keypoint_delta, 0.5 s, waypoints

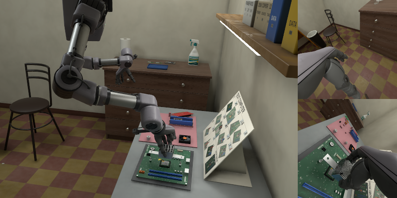R 101 620 953, 33 94 -9, 25 0 97, 52, tips 15 12 124, 23 79 125, 5 79 125, -12 42 56, -28 40 51. L -122 574 1712, 38 92 7, 76 -27 -59, 96, tips 15 12 123, 26 -105 124, 5 -106 125, -16 -106 122, -40 -102 103. Base. Camera 713, 2 38 93, 100 -4 0

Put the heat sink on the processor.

R496516502508500518497499491t502530494i499485498m500484496r500500500l500499501 L501500500 B500500500
